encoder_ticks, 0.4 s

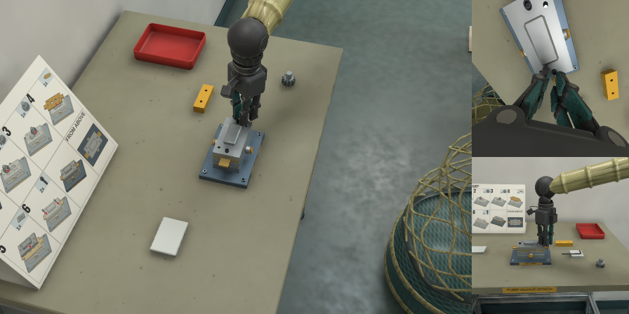R joints 121 15 56 83 124 73 22, 821 21 97, 1 -1 -100, 52 -86 1, 14. Torso joints 505. Camera 931 1039 1132, -6 -65 -76, -100 8 0
3427,2224,2690,2990,3457,2880,2299,14,505

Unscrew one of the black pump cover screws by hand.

3371,2256,2770,2971,3385,2931,1768,0,505
